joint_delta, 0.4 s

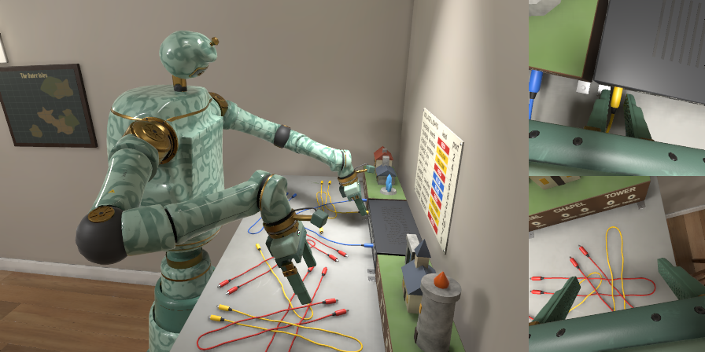R joints 54 74 -52 121 91 -92 73, 463 -361 173, 38 -1 -93, -2 -100 0, 110. L joints 64 35 -71 80 68 -78 68, 614 225 45, 42 -1 -91, -1 -100 0, 21. Torso joints 337. Base. Camera 517 -972 641, -20 91 -36, 98 20 -5

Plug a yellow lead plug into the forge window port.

R499500500501499501500500 L516517489533522482514504 B500500500
